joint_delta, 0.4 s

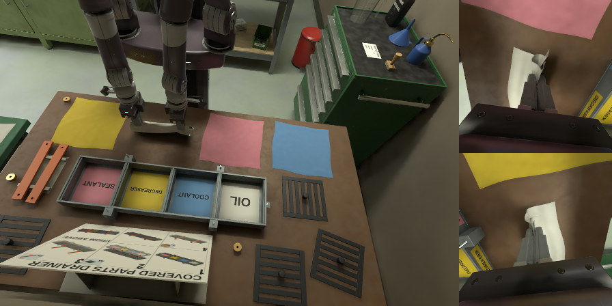R joints -19 24 37 107 0 12 -71, 358 -90 74, 1 0 -100, -100 0 -1, 4. L joints -20 24 36 107 0 12 -70, 354 81 75, 0 0 -100, 100 1 0, 6. Torso joints 801. Base. Camera 916 264 812, -53 2 -85, -9 99 8

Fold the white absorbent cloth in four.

R513560495441498502488497 L513561495440498502489499 B500500500
